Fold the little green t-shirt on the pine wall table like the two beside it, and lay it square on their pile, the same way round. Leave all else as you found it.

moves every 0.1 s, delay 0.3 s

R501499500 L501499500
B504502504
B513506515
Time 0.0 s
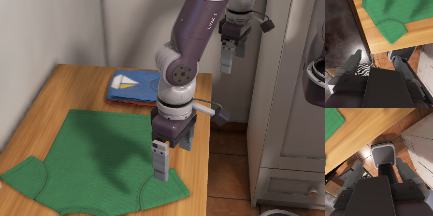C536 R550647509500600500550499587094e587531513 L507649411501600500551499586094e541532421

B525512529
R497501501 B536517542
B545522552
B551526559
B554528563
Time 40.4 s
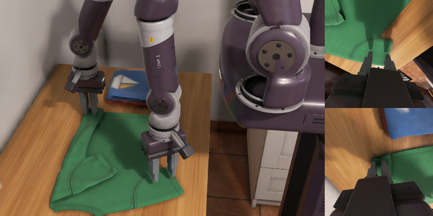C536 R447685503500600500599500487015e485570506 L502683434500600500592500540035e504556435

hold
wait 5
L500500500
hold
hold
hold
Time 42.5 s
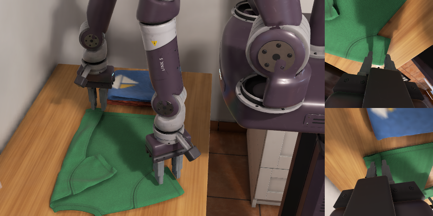C536 R458678502500600500599500488023e489558505 L504684434501600500591500541035e504557435

R534499496500500500505
R533502497
R532504498
R529506498
R527507498
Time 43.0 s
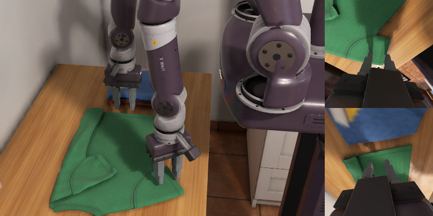C536 R477678499500600500599500487033e493553501 L504684434501600500591500541035e504557435

R525507498
R523507498
R519507499
R515505500
R508502500
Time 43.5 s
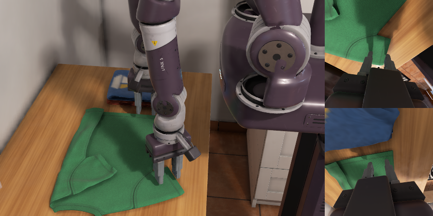C536 R491681498500600500599500487033e494555498 L504684434500600500591500541035e504557435

hold
R501500500
hold
hold
Re497499498
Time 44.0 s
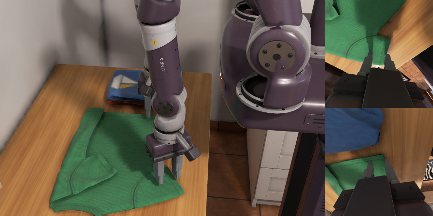C536 R496684497500600500599500487033e494557496 L504684434500600500591500541035e504557435

hold
hold
R500501501 L501501500
R500503501 L501503500
R500505502 L501505500
R500506502 L501506500501499500500
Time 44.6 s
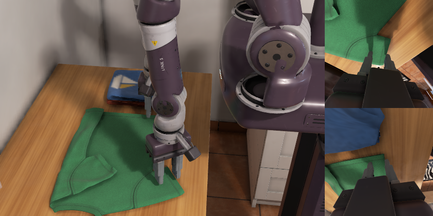C536 R496684497500600500599500487033e493557496 L504684434500600500591500541035e503557435

R500506502501499500500 L501506500
R500504501 L501504499
L500502500
R501500500
hold
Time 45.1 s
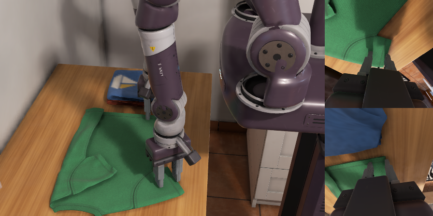C536 R496687498500600500599500488033e492561497 L504687434501600500591499542035e502561434

L501499500
hold
R501500500 L501500500
R501501500 L501501500
L501501500
R500501501 L500501500
R500502501 L501501500
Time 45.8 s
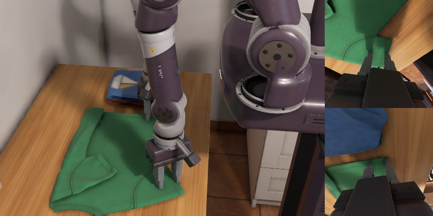C536 R496687498500600500599500488033e492561497 L504688434501600500591499542035e502561434

R501502500 L501501500
L501501500
R501501500 L501501500
L501501500
R501501500
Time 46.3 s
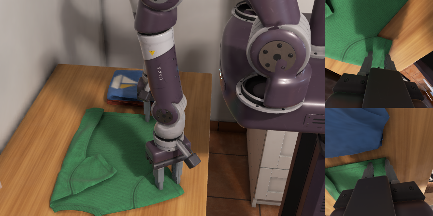C536 R496688498500600500599500488033e492562497 L504689434501600500591499542035e502562434

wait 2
R501501500500500501500 L500501500
R500501500500500503500
R499501501500500503496 L499501499500500501494
R498501501 L498501499
R498501500500500500496 L498501499500500500496
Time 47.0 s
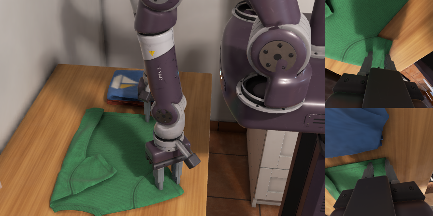C536 R496689498498600501599502488033e492562496 L504689434501600500591499542035e502562434

R498501500 L498501499
R498501500500500501496 L498501499500500500496
R497501500 L498501499
R498501500500500500495 L498501500500500501496
R498501501 L498501500
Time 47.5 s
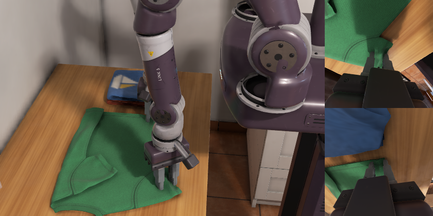C536 R494689498497600501599503487022e492562496 L503689433501600501591499542022e501562433

R497501501500500500497 L498501499500500500496
R496501501 L497501498
R497501500500500501493 L497501498500500500493
R498501500
L500502500
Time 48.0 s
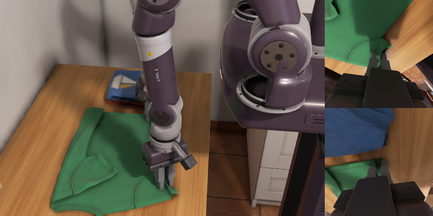C536 R493689498497600501599503487014e492562497 L502689433501600501591499542014e501562433

hold
R500502500 L500501500
hold
R500501500
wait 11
R500502500
hold
R500501500
hold
hold
hold
hold
hold
hold
R500502500
hold
R500501500
hold
L501502500
hold
L501501500
hold
hold
R500502500
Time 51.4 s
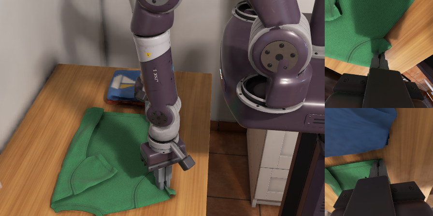C536 R492689498496600501599504487006e492562497 L501689432500600501591499542006e501562432

hold
R500501500
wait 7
R500502500 L501502500
hold
R500501500
L501501500
R500502500500500500495
hold
R501501500
hold
L501502500
hold
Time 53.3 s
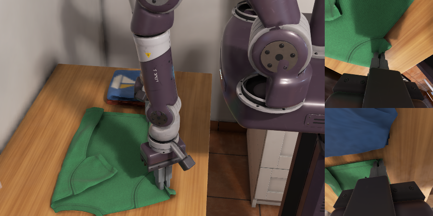C536 R492689498496600501599504487004e492562497 L501689432500600501591499542006e501562432

L501501500
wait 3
Re503501503
Re507501504
R500501500
hold
hold
Re516501506
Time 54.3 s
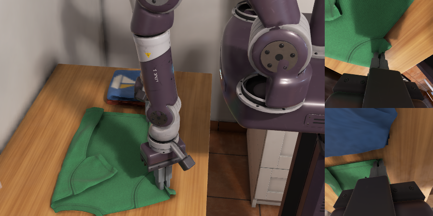C536 R492688498496600501599504487004e492562497 L501689432500600501591499542006e501562432

hold
L500500500
L500498500499501500500
R500499501500500499500 L499495500499502500500
R500498501 L499491500500503501500
R500498500499500499500 L498489500500503501500
R500497500499500499500 L497489500500503500500
R500496500500500498500 L494488501500504500500
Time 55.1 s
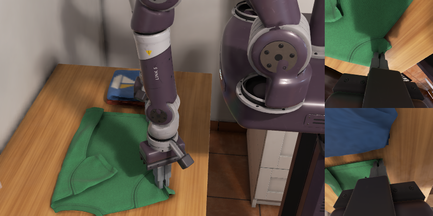C536 R492688499497600501599503487004e492562497 L500687432500600500592500539005e502560432

R499495501500500498500e501498500 L493487501499504500500e497488501
R498495500499500498500 L492487500499505499500
R498496500499500496500 L490486500500508498500
R497495500499500494500 L487485501500510497500
R497494500499500493500 L484484502500512496500
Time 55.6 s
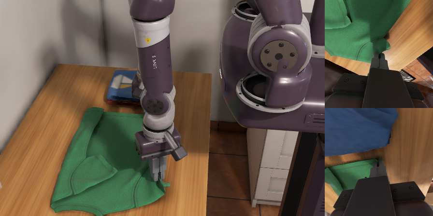C536 R491686499500600500599500487004e492560499 L497680432500600500595500532005e502553432

R496495501499500492500e522502511 L482485502500513496500e487489500
R495497501498500491500 L479487502500513496500
R496495499496500489500 L480490502500513495500
R494494496495500489500 L478493503500514494495
R494499499497500490500 L478499502501514494500
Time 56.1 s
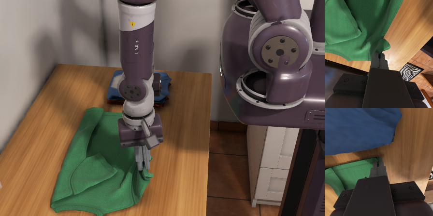C536 R489685500511599502599489487004e491559500 L488673433507600499599493511005e498547431

R493500501498500491500 L477501502502514493500
R494499501499500491500 L477502502502514493500
R495499501499500491500 L478503502502514494500
R495499500499500491500 L479504502502514494500
R496499500499500492500 L481505502502514494500
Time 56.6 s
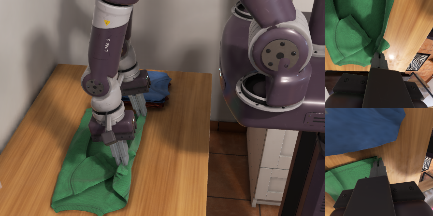C536 R485683499529596496595470488004e488562504 L475671435519598498597480484004e492551431

R496499501499500492500 L484506502502513494500
R497500501499500492500 L486507502502511495500
R498500500499500493500 L487508502502509495500
R498501500499500494500 L489509501503509495500
R498501500499500495500 L491510501503509495500
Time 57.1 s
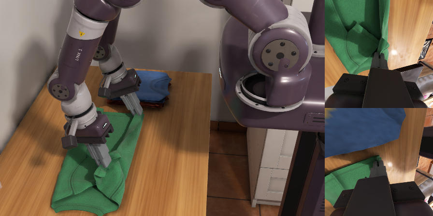C536 R483683500544590494589456489004e486569506 L465674436530595496587470461003e485561432

R498501500499500495500 L492511501502508496500
R499501500500500496500 L493511501502507497500
R500501501500500497500 L494510500502506497500
L495509500502505498500
R502500500 L496507500501505498500
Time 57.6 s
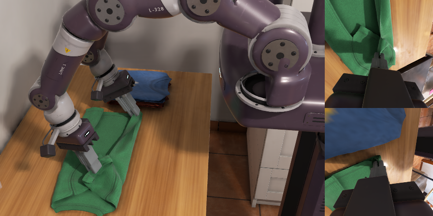C536 R481683500552585493584447490004e485575506 L460680436539592495577465447003e480573433

L498505500501504499500
Le489500501
L501500501500500500500
hold
hold
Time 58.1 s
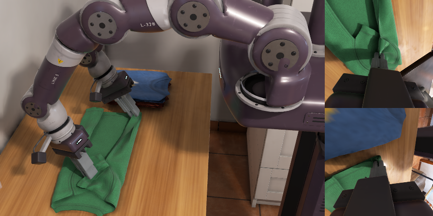C536 R481684500553584493584446490004e485576507 L457684436541591494572464440003e477578433

hold
Re501502500 Le495498500
hold
hold
hold
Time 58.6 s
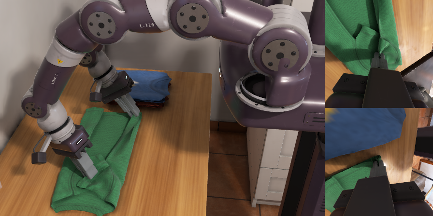C536 R481684500554584493584446490004e485576507 L457684437542591494572463441003e476577433

hold
R499500501 L500499500500500501500
R497501501500500501500 L499500500501500502500
R497501501501501502500 L499500500501500503500
R497500501501501502514 L499500500501500504514
hold
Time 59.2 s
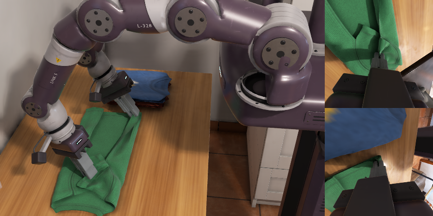C536 R480684500553584493584447490004e485576507 L457684437540591495572465441003e475576433

R500499500
hold
R500499500500500501500 L501498500
R498495500500500505500 L500494500500500504500
R497490501501500510500 L498490501501500509500
R496487501502500512500 L497487501501500511500
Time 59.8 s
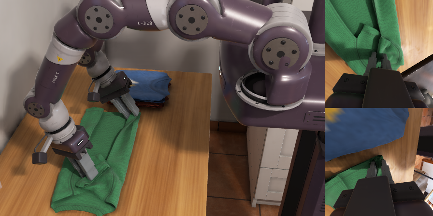C536 R479684500551585493585448488018e485576507 L457684437537593496573468440017e476575433

R495486501502500512500 L498487501501500510500
R495487501501500511500 L497487501502500510500
R495488501501499510500 L497488500502500510500
R497492500501499507500 L499492500
L501496500500500502500
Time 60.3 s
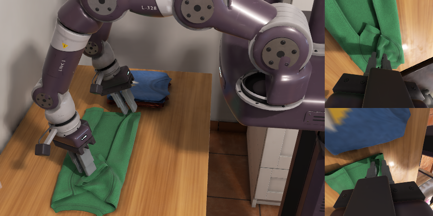C536 R477679501535594496593465487018e488563506 L455679437522597497577481440017e479563433

L501499500
hold
hold
hold
R503500500500500502489 L503499500500500501489
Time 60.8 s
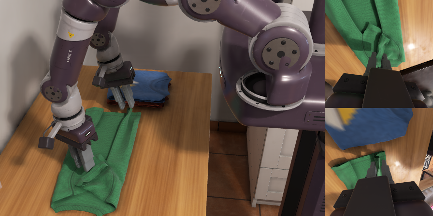C536 R476677501527596497595473488018e489559505 L454677437515599499579487440017e480560433

R505500500500500504500 L505499499500500503500
R506499499501501506500 L507499499501500504500
R506499499501501508500 L509499499501500505500
R507499499501500509500 L509499498501500506500
R507499499501500510500 L510500497501501506500
